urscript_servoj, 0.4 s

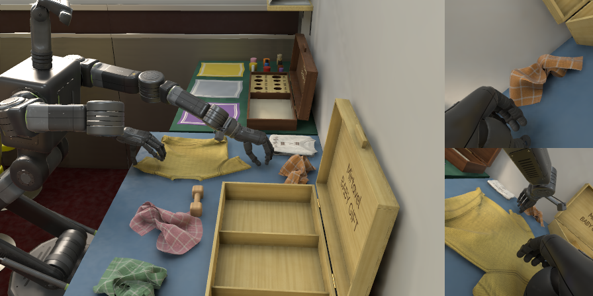R joints 110 21 -117 142 -148 100 -54, 404 -59 831, 32 0 -95, 95 0 32, 91, tips 14 -13 122, 21 93 126, 4 93 125, -13 94 122, -27 93 108. L joints 94 -10 -100 28 49 -40 60, 790 -41 822, 33 -2 -94, -94 5 -33, 13, tips 15 -32 124, 21 -60 125, 4 -60 125, -12 -60 122, -27 -62 110. Torso joints 181. Base. Camera 767 -1339 1561, -8 88 -47, 100 8 -1
servoj([1.9229, 0.3653, -2.0336, 2.4721, -2.5830, 1.7529, -0.9470]) # right
rq_move(13) # right
set_thumb([0.014, -0.013, 0.122]) # right
set_index([0.021, 0.093, 0.126]) # right
set_middle([0.004, 0.093, 0.125]) # right
set_ring([-0.013, 0.094, 0.122]) # right
set_little([-0.027, 0.093, 0.108]) # right
servoj([1.6424, -0.1685, -1.7384, 0.4820, 0.8467, -0.7013, 1.0416]) # left
rq_move(221) # left
set_thumb([0.015, -0.032, 0.124]) # left
set_index([0.021, -0.060, 0.125]) # left
set_middle([0.004, -0.060, 0.125]) # left
set_ring([-0.012, -0.060, 0.122]) # left
set_little([-0.027, -0.062, 0.110]) # left
set_torso([0.181])
set_base([0.000, 0.000, 0.0000])

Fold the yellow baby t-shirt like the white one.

servoj([1.9222, 0.3691, -2.0474, 2.4816, -2.6026, 1.7619, -0.9403]) # right
rq_move(29) # right
set_thumb([0.016, -0.006, 0.123]) # right
set_index([0.021, 0.093, 0.125]) # right
set_middle([0.004, 0.094, 0.125]) # right
set_little([-0.028, 0.095, 0.107]) # right
servoj([1.6302, -0.1583, -1.7534, 0.4983, 0.8007, -0.6463, 1.0751]) # left
rq_move(233) # left
set_thumb([0.015, -0.034, 0.124]) # left
set_index([0.021, -0.059, 0.125]) # left
set_ring([-0.012, -0.061, 0.122]) # left
set_little([-0.028, -0.062, 0.110]) # left
